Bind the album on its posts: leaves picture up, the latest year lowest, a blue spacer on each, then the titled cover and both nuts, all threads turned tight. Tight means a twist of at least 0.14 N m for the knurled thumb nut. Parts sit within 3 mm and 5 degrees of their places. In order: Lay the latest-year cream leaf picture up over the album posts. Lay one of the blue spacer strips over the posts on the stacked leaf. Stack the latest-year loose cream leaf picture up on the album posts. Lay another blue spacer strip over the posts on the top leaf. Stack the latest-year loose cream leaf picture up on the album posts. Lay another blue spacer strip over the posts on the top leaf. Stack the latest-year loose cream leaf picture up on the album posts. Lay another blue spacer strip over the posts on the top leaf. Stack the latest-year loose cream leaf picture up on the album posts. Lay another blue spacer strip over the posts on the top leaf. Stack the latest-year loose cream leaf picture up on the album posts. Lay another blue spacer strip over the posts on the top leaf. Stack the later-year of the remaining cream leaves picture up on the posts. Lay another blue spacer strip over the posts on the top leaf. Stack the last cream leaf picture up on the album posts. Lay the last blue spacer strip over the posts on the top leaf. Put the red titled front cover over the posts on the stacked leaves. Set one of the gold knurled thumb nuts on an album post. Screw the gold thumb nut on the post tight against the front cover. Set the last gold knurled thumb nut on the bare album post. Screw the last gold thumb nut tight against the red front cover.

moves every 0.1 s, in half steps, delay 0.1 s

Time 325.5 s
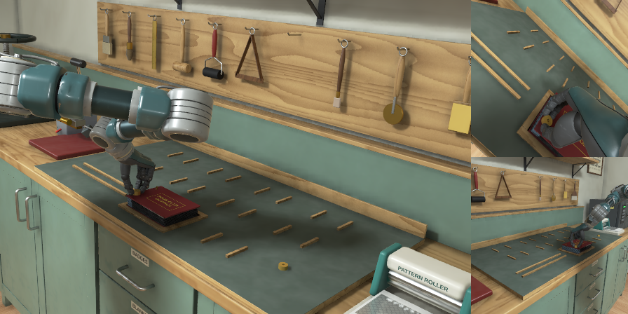C518 R442633580501600502573498568014t516534623i523562625m506564625r490543556l478542551e480562509

R496498501498614499500t501510497
R496498499498616499500t501511496i499494498m500492497e460540591
R496498499498600499500
R496498499498568501500t501511497e479510542
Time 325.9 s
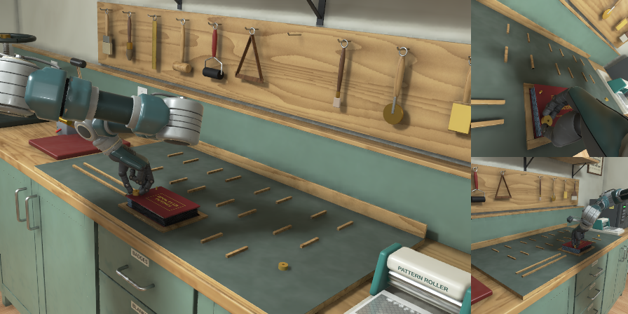C518 R441632580502600501600498496013t515535623i523562625m506564625r490543556l478542551e472570527

R497498497498536501500
R497498497500516500500e497490511
hold
hold
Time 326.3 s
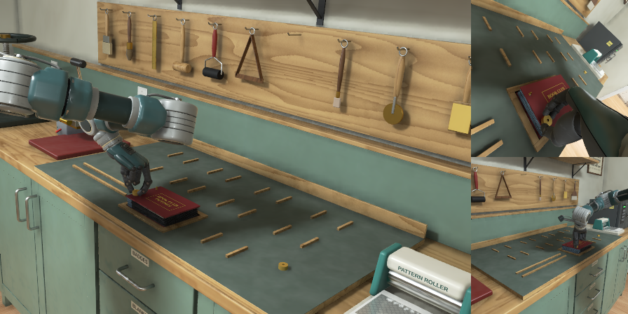C518 R441632580503600500596497473013t516535624i523562625m506564625r490543556l478542551e471569530

R495496497498498501500t500509498i499495499m500493498
R495496497498496501500t500503499i500498499m500497499
R497496497498492501500t500499500i500501500m500501500
R497496497499486502500
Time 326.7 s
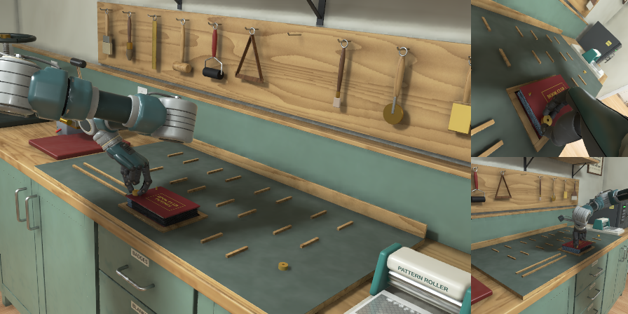C518 R441632580503600500596497473014t516535624i524563625m507565626r490543556l478542551e471569531

R497496497499476502500t500498500i500501500m500501500
R497498497500462500500t500498500i500502500m500502500
R497500497500438500500t500494500i500505500m500505500r500499501l500500501
R499500496500418500500t499493500i500505500r500498504l500498504
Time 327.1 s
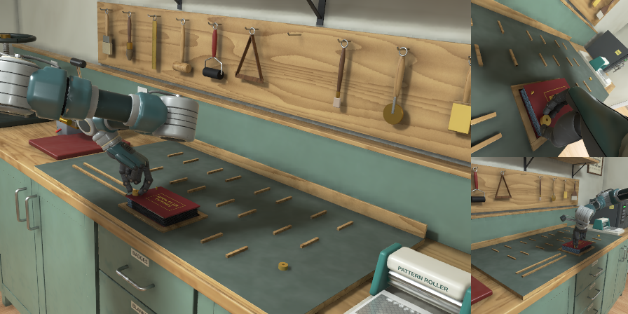C518 R441632580502600500599498489019t516532624i524565625m507567626r490543556l478542551e473567528

R499498496500408500500t499494500i500503500m500502500r500499503l500499503e533464428
R499498496500406500500r500499506l500499504
R499498496500404500500t500498500l500500503
R499498496500404500500r500500504l501498504
